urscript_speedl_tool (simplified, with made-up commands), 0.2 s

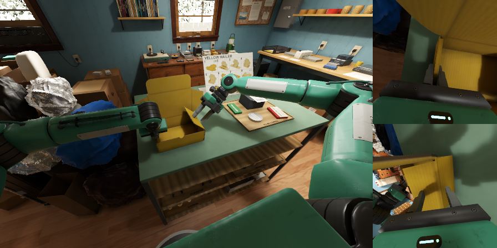R 63 387 486, -63 74 -22, 70 67 24, 55. L -153 445 420, -14 91 40, 95 0 32, 9. Base. Head -20 41. Camera 487, 0 66 75, 100 0 0

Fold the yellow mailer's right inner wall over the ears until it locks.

right: speedl(in_tool([0.004, 0.000, 0.084, -1.12, -0.01, 0.00]), a=5)
right: rq_move(127)
left: speedl(in_tool([0.000, 0.000, 0.000, 0.00, 0.00, 0.00]), a=5)
left: rq_move(238)
set_base([0.000, 0.000, 0.00])
set_head([0.00, 0.00])
